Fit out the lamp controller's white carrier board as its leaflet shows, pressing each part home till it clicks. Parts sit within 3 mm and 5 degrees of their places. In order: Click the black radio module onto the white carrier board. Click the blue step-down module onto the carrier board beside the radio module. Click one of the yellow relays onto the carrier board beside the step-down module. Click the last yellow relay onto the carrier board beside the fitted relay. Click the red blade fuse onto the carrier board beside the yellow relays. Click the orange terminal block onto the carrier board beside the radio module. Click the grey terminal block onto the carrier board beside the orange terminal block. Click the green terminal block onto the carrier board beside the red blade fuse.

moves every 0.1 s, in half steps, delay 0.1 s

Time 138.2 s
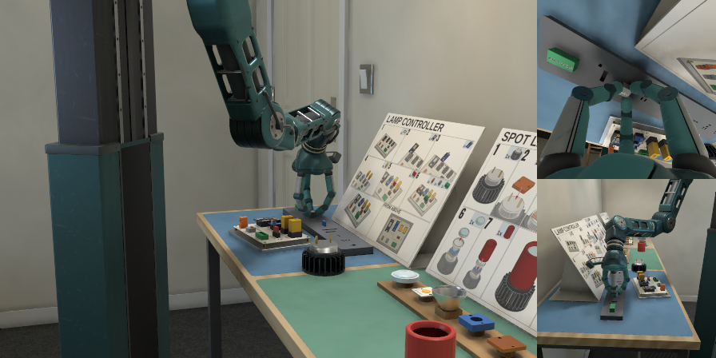C510 R524588634500600500526500404014t500485652i513507652m486508652e493529561

R498484499
R500478500
R499474497
R492462493501498498500t500506498i492495496m508495496
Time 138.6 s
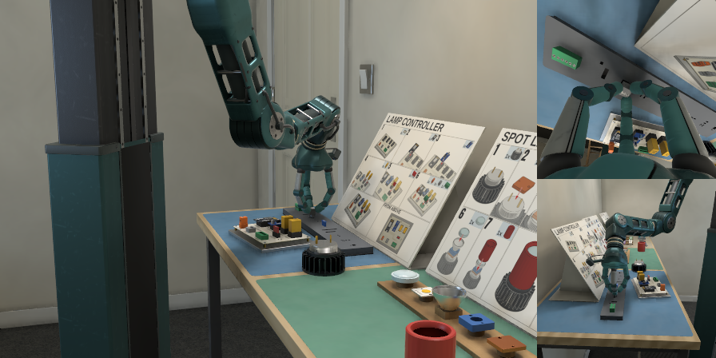C510 R524585633500600500527500404014t500485652i513507652m486508652e493529561

R481456485504496498500
R456458461510494494500t500506497
R432466438514492492500t500507496i490495495m510494495
R417476420511490493500t500508496i489494494m511493494
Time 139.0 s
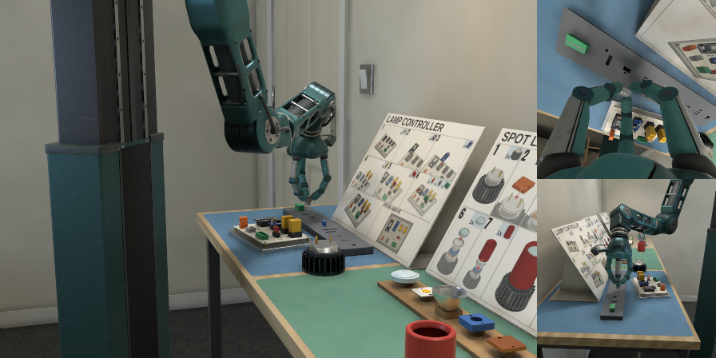C510 R518576628503600505530504405015t500485652i513508652m485508652e485534551

R411480414505488496500t500509495i487493493m513493493
R414488414495488501500
R420496419487490506500t500509496
R432506429482492508500
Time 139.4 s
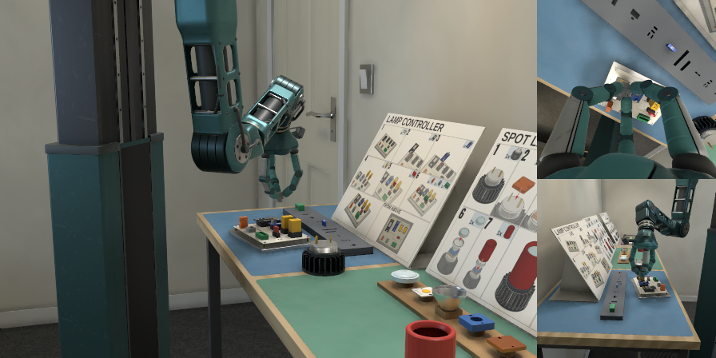C510 R502572612505600509537506407014t500485651i513507652m486508652e476538536

R446512441482492508500
R461514459485494505500
R474514473491496504500t500506498i492496496m509495496
R487510486i492496496
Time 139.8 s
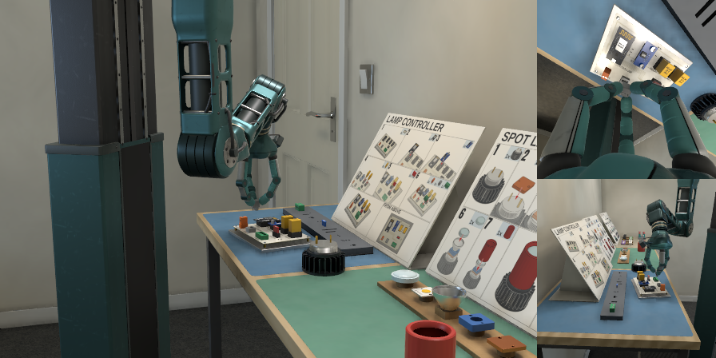C510 R490574599501600497542497409014t500485652i513507652m486508652e471538528

Rt500506497
R502500501499500502500i491496496m509495495
hold
hold
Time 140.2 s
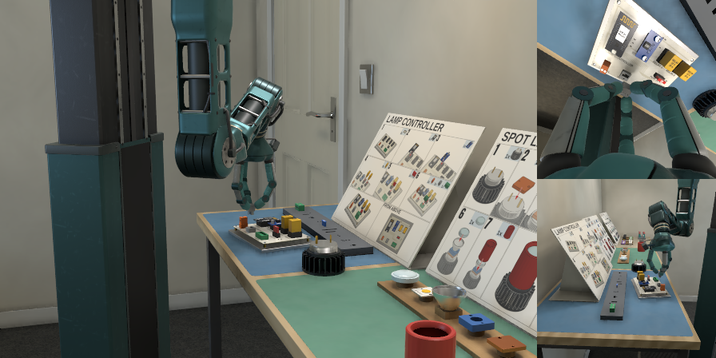C510 R488575597499600495543496410015t500485652i513508652m485508652e471538527

R500506500501500498500
R500514500501498498500
R498520499502498497500
R498524499502498497500
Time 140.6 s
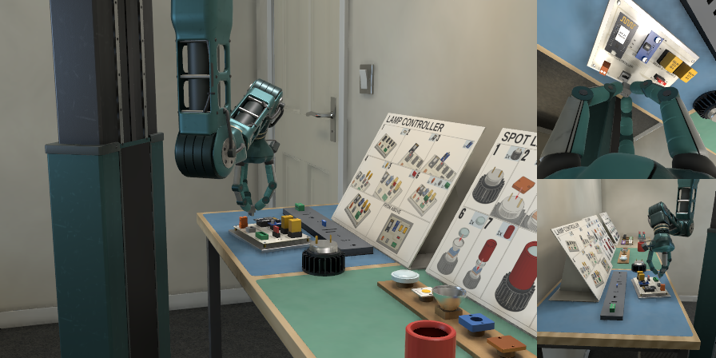C510 R488577597500600495543496410015t500485652i513508652m485508652e471538526

R498524499
R500522500
R500516500
R500510500
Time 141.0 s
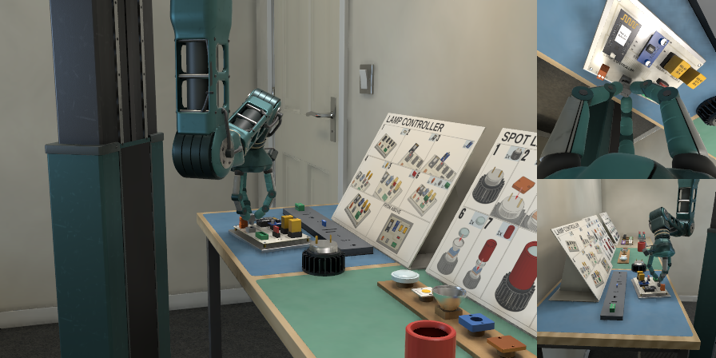C510 R488581597501600496544496410015t500485652i513508652m485508652e470538524

R500506500
R500506500
R500506500i490495495m510495495
R500508500t500507496i489495494m511494494
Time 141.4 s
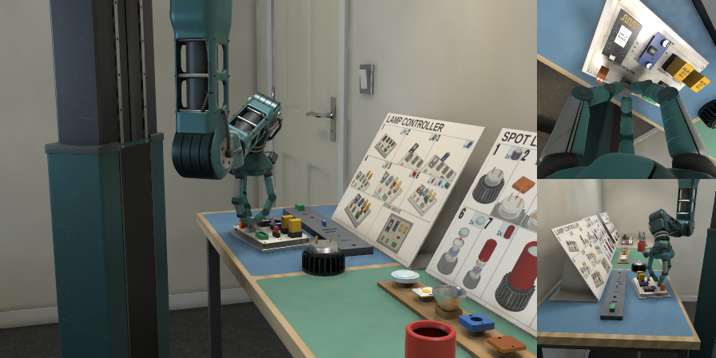C510 R488583597501600496544496410015t500485652i513508652m486508651e470538524

Rt500508496i487494493m512493493
Rt500509496i487494493m513493493
Rt500508497i487494494
Ri487494494
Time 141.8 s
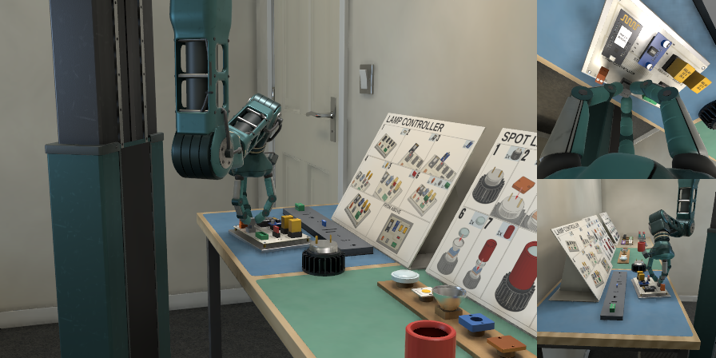C510 R488583597501600497544496410014t500485651i513507652m486508651e470538524

Rt500510495i484492491m515491491
R498508499t500517491i476488484m523487485
R498512499t500518490i475487483m524486484
R497514498i475487483
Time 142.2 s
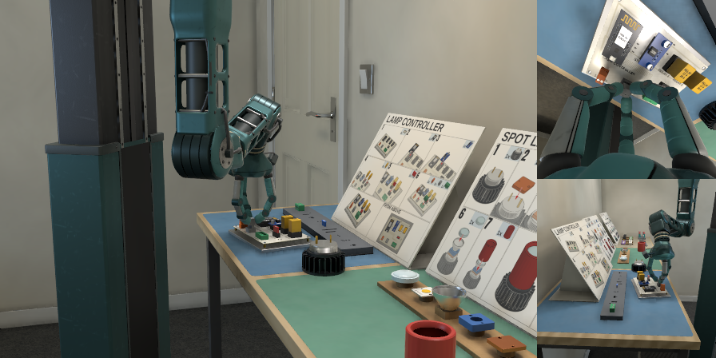C510 R488584598501600497544497410013t500486651i513507651m486508651e470538524

R497518498i475487483m525486484
R497520498i475487483m524486484
R498522496i475487483
R499524497
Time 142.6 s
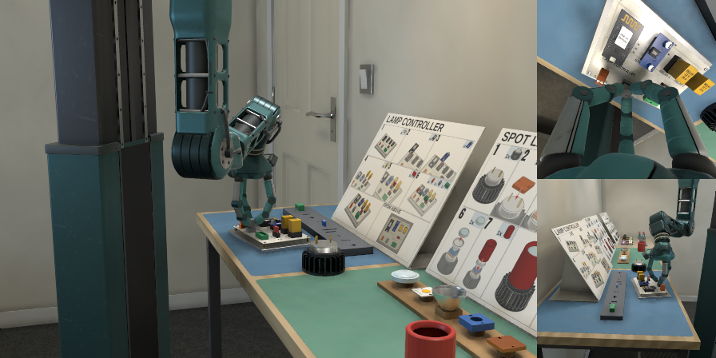C510 R488585598502600497544497410012t500487650i512507651m486508650e470538524

R498522499
hold
hold
R499514497t500521488i472484479m528484480
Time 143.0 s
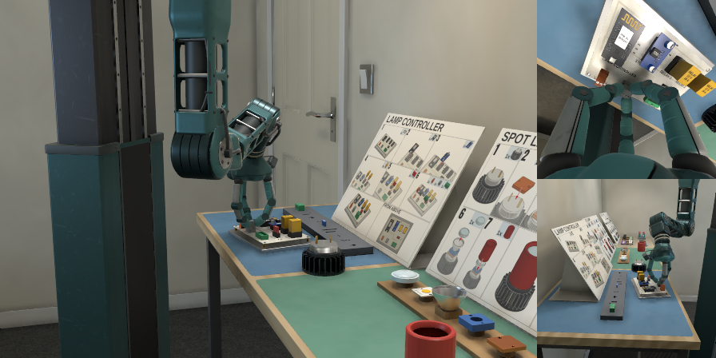C510 R488586598502600497544497410012t500487650i512507651m486508650e470538524

R499510497t500529480i463479466m537479468
R499506497t500530479i462478464m538478466
R499502497t500524485i469482475m531482476
Rt500508496i488493494m512493494
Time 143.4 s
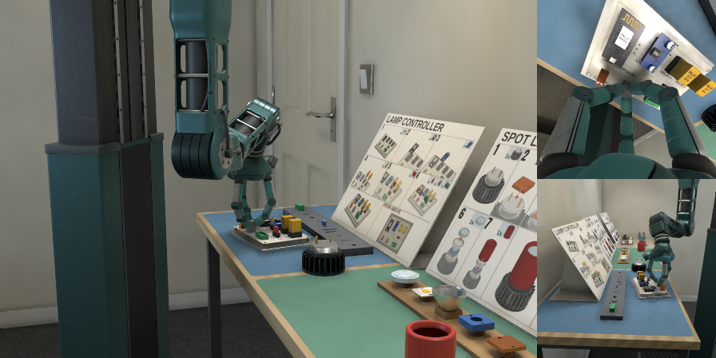C510 R488585598502600497544496410011t500488650i512507651m486508650e470538524

R499502497t500499500i500500501m499500500
Rt500498500i501500500
Ri501501499m499501499
Rt500499500m499500500
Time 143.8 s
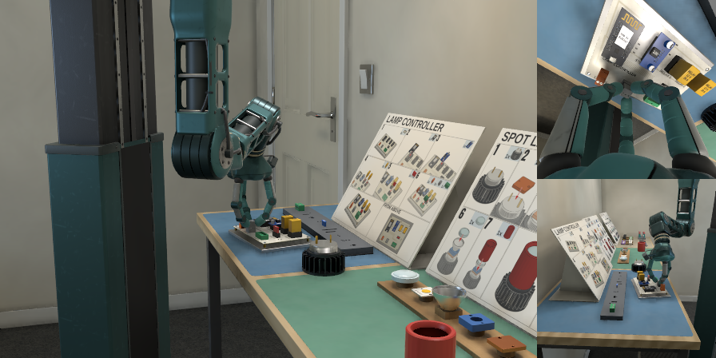C510 R488585598501600497544496410017t500485651i514508651m484509651e470538524

hold
hold
R499498497t500500499
R498492499m501499500
R500486500
